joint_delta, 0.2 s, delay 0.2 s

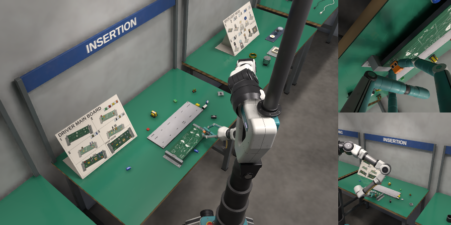R joints -37 63 -64 114 -51 -90 131, 109 -437 45, 54 -57 -62, 64 -20 74, 41, tips 0 53 154, 9 8 201, -15 3 202. Torso joints 525. Base. Camera 365 817 1513, -2 -70 -71, -100 3 0

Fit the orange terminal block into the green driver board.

R503496500493500504501485t500500500i489497496m511500497 B500500500
